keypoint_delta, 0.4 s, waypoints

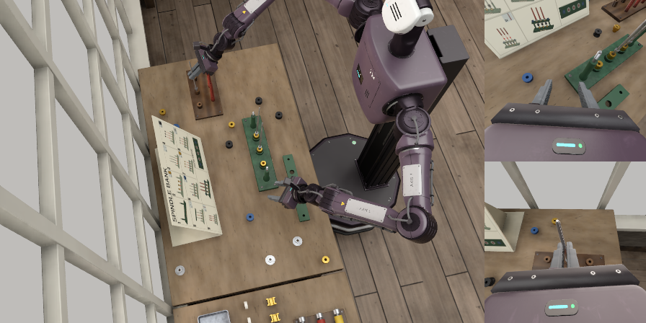R -238 1591 1072, -66 71 -23, -33 0 94, 6. L 85 1648 596, -63 70 34, 47 0 88, 52. Base. Camera 1744, -2 92 40, 100 2 0

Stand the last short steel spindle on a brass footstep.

R499493500499500504502500494 L500500500499500500499501500 B500500500
